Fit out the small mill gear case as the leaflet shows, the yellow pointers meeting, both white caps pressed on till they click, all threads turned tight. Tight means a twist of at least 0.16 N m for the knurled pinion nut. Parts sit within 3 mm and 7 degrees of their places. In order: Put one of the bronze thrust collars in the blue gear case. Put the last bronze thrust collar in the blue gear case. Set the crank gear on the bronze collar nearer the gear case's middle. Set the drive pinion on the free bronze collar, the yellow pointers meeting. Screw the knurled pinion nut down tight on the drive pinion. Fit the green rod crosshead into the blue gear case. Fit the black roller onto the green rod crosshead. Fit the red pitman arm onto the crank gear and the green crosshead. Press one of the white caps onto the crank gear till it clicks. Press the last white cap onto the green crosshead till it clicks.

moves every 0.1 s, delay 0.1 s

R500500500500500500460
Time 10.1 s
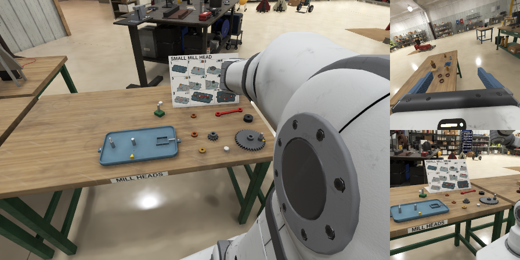C542 R581561359595519523520515403110e523518258 E480542

R496504503500499501460
R490511508499496501460
R484520514498493502460
R479527518497492503467
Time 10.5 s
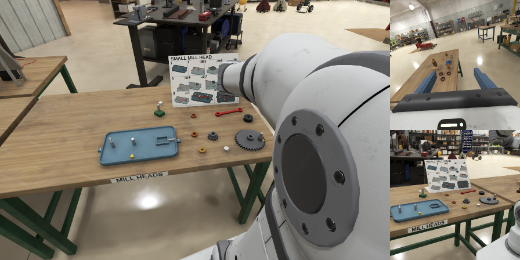C542 R578564361594520526524514404087e523518259 E480542

R473532522497490504500
R469535525497489505500
R467537527496489505500
R466538528496490504500
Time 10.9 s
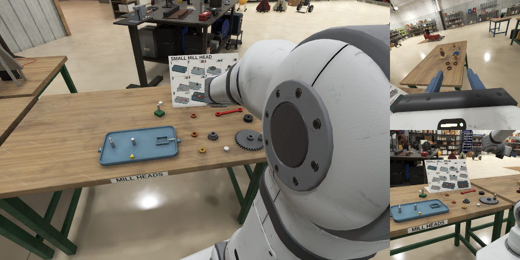C542 R567577371588527538536512408058e524518266 E480542

R465538528496490504500
R465537527496490504500
R465536526495490504500
R465536527495491504500
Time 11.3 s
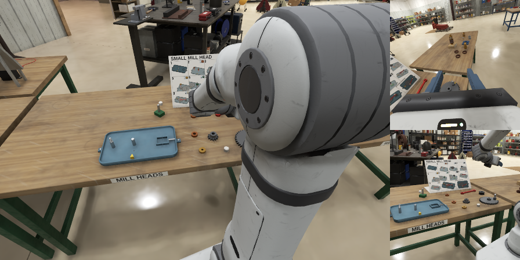C542 R553593382581534548548509413058e522518279 E480542

R465536527495492504500
R465536527496492504500
R465536526496492504500
R465536526496492503500
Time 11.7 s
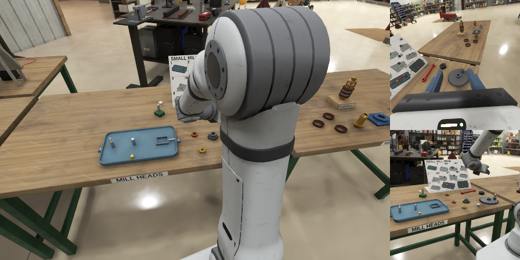C542 R539608394573542554557506418058e516521294 E480542

R465536526496493503500
R466537526496493502500
R466537525496494502500
R466537525496494502500
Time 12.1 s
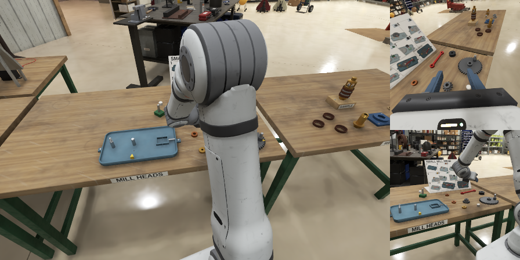C542 R525623405566547559565504424058e509527309 E480542

R466538524496494503500
R467538524496494502500
R469537523496494502500
R471536521496494502500
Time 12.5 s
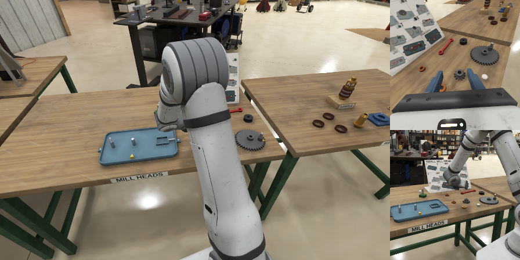C542 R511639415560553560570501429058e500536323 E480542

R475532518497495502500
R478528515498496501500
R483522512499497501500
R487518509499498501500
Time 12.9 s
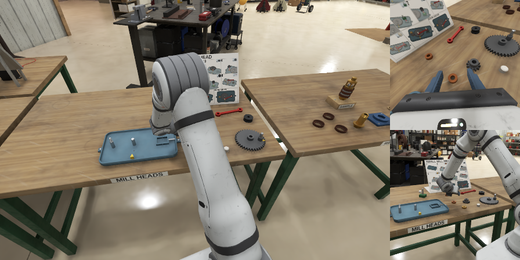C542 R501652423555556562575500433058e494545332 E480542

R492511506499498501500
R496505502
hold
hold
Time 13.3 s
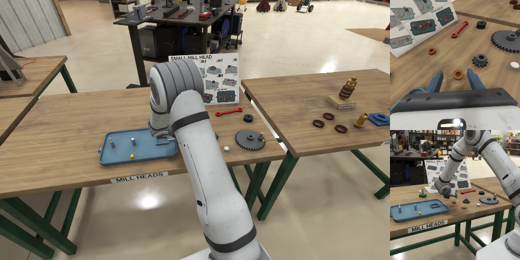C542 R498656425553557562576500435058e491549336 E480542

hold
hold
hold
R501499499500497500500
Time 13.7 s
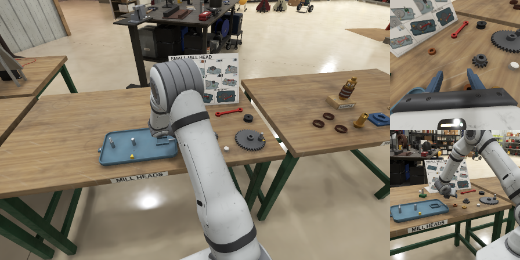C542 R498656425553557562576500435058e491549336 E480542

R502500497500493500500
R503500494500490500500
R502501491500487500500
R502501487500485500500
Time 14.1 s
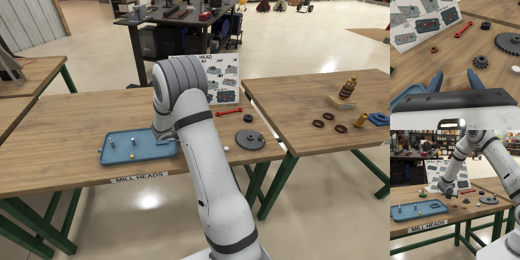C542 R499656423546557568582500443058e493547334 E480542

R502501483500483500500
R502500480500483500500
R501501479500484500500
R500500479500486500500
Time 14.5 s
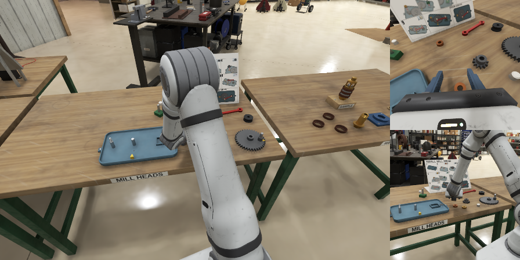C542 R499656416529557577593500464058e498542330 E480542

R499500481500488500500
R499499484500491500500
R499499488500493500500
R500500493
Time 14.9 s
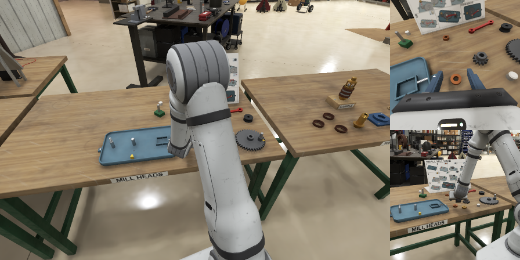C542 R499656409517557580598500479058e502538326 E480542

R500500498
hold
hold
R495493506498498498500
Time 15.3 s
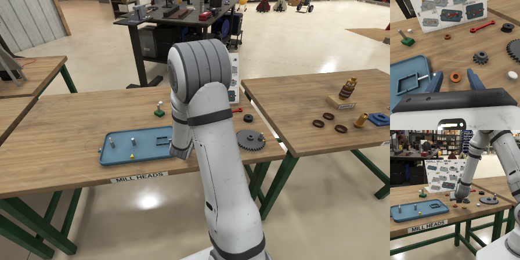C542 R499656408515557581598500481058e502537325 E480542

R490487514496495496500
R487480520494492495500
R488477522493490495500
R490476522492488495500
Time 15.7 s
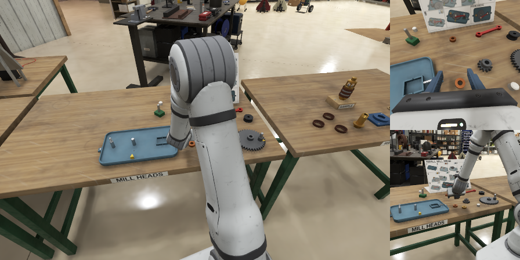C542 R495650414512562578599494490058e504535323 E480542

R494477520491487495500
R499481517490485497500
R503484514491484499500
R508488511493482500500
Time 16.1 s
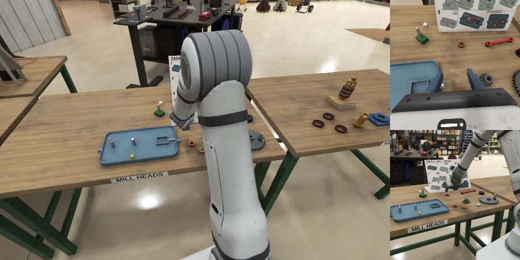C542 R493642422501571570599488510058e508532320 E480542

R510492508494482500500
R511497503495485501500
R508499501498488502500
R506500500500489502500
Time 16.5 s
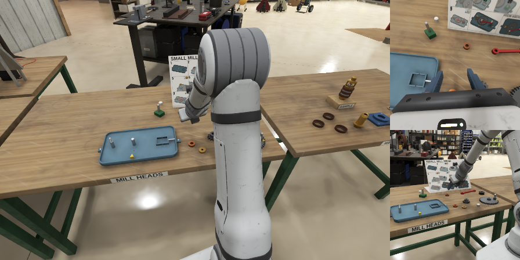C542 R497639424485577562594491533058e515531320 E480542

R508502499500489503500
R511506496500486504500
R512510492501483505500
R511514488502482506500
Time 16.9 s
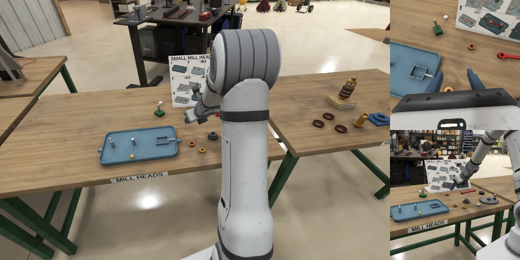C542 R501641423470575559587496549058e520532321 E480542

R509517485504483507500
R507519482505485508500
R505520479506488508500
R502520478507490507500
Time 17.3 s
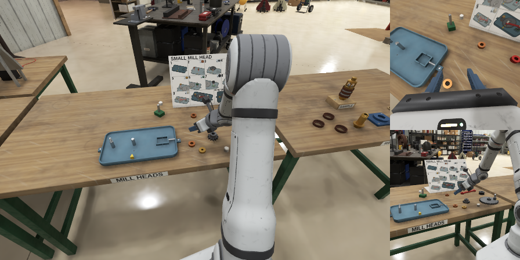C542 R504648416450568554574500568058e527535326 E480542

R500520478507492506500
R498516481505494505500
R498512485503496504500
R499506492502497502500
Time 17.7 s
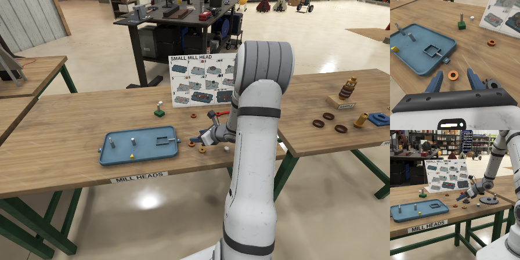C542 R504655408439559554566500575058e532539331 E480542

hold
hold
hold
R496506502
R493513504
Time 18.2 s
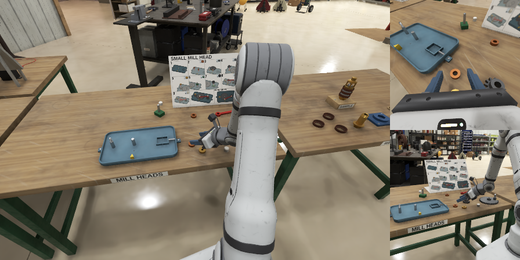C542 R504656407438557553565500576058e533540333 E480542

R490518506
R490518507
R492517506
R493515505
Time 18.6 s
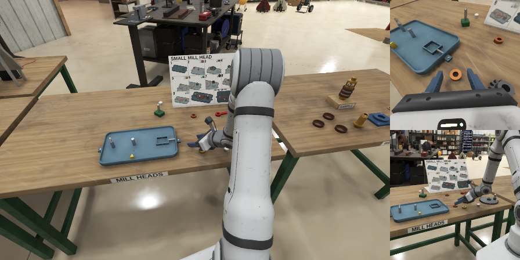C542 R500663409438557553565500576058e531545338 E480542

R495511504
R496507503
hold
R499501501
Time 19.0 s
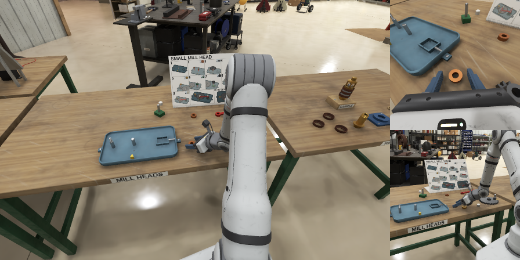C542 R498668411438557553565500576058e530549342 E480542

hold
hold
R500500500499501500464
hold
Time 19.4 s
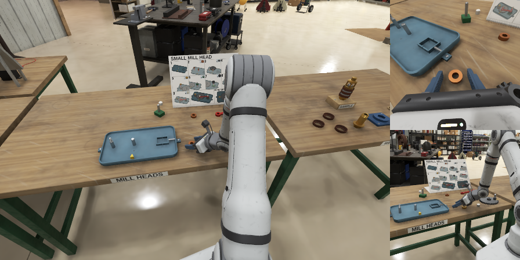C542 R498668411438557553565500576058e530549343 E480542

R500499499500500500500
hold
hold
hold
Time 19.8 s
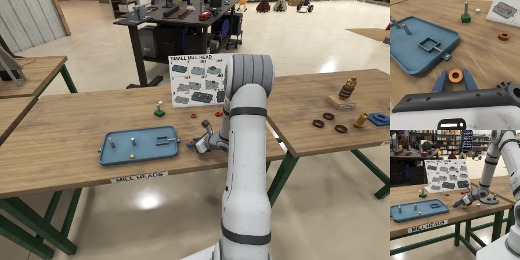C542 R498668411438558553565500576034e530549342 E480542

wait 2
R500498500
R498491501
R494481502500499500500
R486475503500497500500
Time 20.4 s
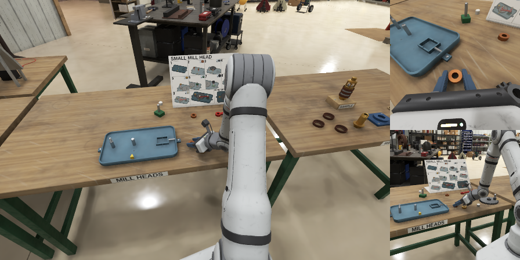C542 R497667411438558553565500576033e530548341 E480542

R477474505500494500500
R465477506500492501500
R456479506500490501500
R450482503500488500500
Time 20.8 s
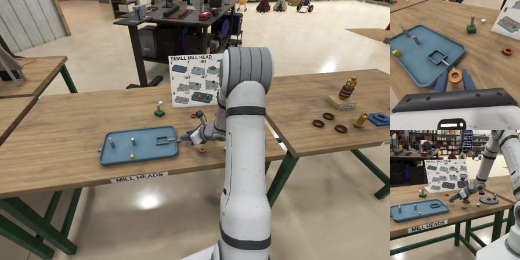C542 R488657413434558549560500580033e525543337 E480542

R447484501501487500500
R446488497500487500500
R447491494500487500500
R450494492500487501500
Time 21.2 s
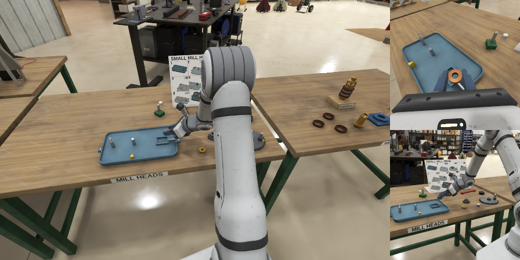C542 R467650414427558536545500589033e516543336 E480542

R454497490500487501500
R460499489500488500500
R466500490500490500500
R474500491500493500500
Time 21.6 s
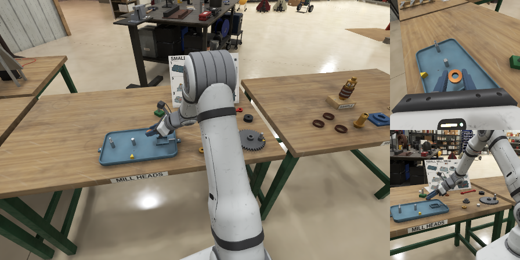C542 R448649411421558523528500596033e507546337 E480542

R481501493500495501500
R490500496
R497500499500498500500
R500499500
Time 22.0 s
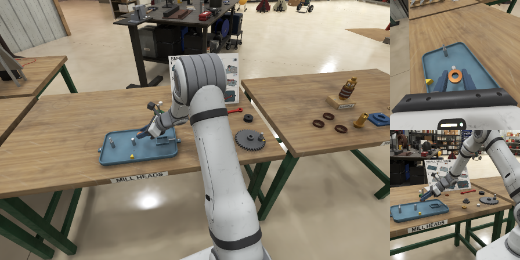C542 R439649408420557516520500598033e503547338 E480542

R501499500500500500500
hold
hold
R494501500
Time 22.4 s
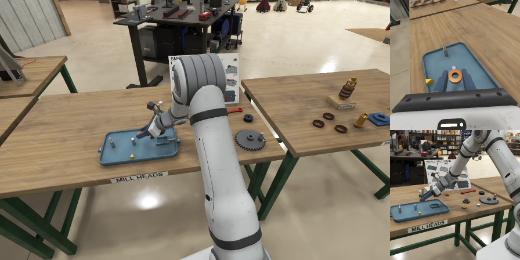C542 R439649408420557516519500598033e503547338 E480542

R486502501
R480503501
R478504501
R481505501501500500500
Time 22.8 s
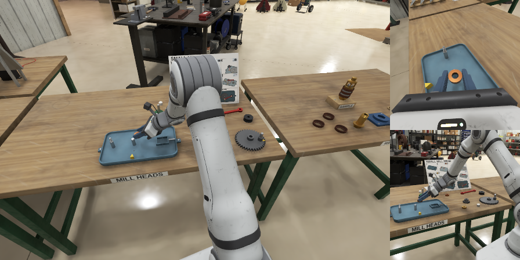C542 R434650409420557516520500598033e501549339 E480542

R485506500
R492507500
R497508500
R500507500
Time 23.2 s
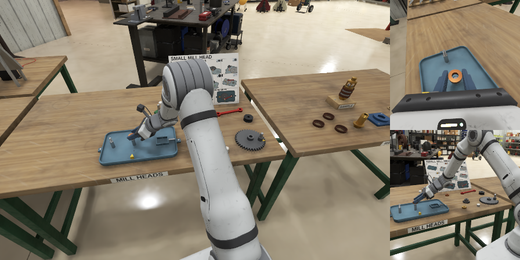C542 R428653409420557516520500598033e497551340 E480542

R500505500
R500505499
R500507500
R500511500
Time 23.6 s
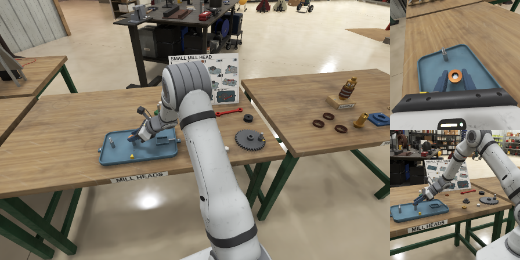C542 R428655409420557516520500598033e496553341 E480542

R501514500
R501515500
R500514499
R500512499
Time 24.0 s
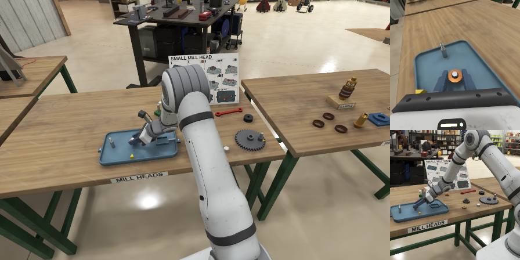C542 R428661410420557516520500598033e495556344 E480542

R500509500
R500505500
hold
R500500499500500499500
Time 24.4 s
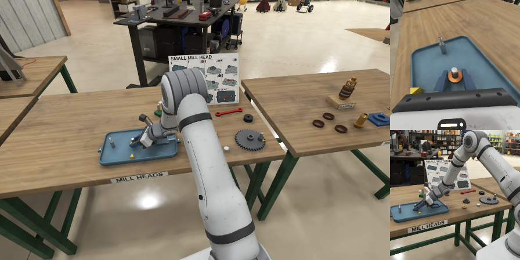C542 R428665409420557516519500598033e495558345 E480542

hold
hold
R500500500500500500512
hold
hold
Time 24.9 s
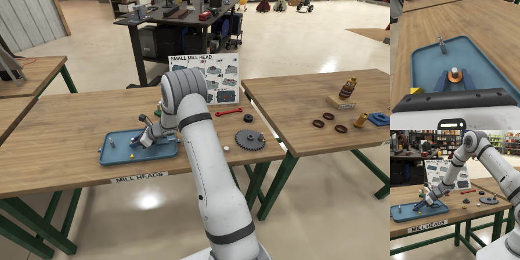C542 R428665409420558516520499598033e495558345 E480542

hold
R500498500
R501489500
R502479500
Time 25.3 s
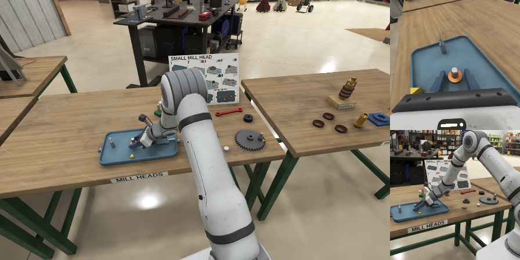C542 R428665409420558516520500598045e495558345 E480542

R506474501499502500500
R512477502499503500500
R521486505499505500500
R531495508498508499500
